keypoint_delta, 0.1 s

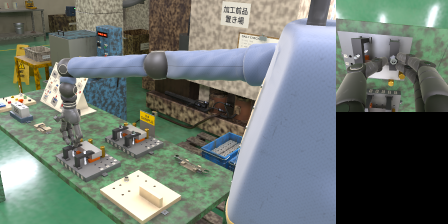R -431 738 1378, 1 100 -1, -74 1 67, 22, tips 0 -23 176, 15 22 178, -15 21 178. Base. Camera 825, 1 38 92, 100 -4 0

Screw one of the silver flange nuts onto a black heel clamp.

R500499501502500518501500484t500504500i500496500m500495500 B500500500
